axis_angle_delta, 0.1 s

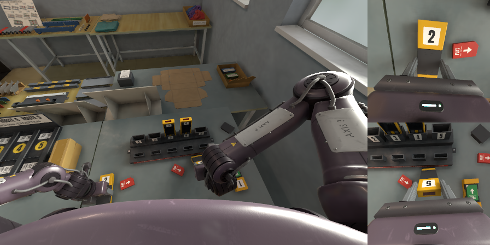R 321 -83 976, 52 11 -85, 22 -98 0, 58. L 211 365 884, 0 0 -100, 20 -98 0, 57. Base. Head 0 54. Camera 127 2 1556, 59 0 -81, 0 -100 0

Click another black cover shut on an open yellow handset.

right position: 0.0 0.0 0.0; rotation: 0.39 -0.91 0.10 0.2; gripper: 4.8
left position: 0.0 0.0 -0.3; gripper: 4.7
base: 0.0 0.0 0.0
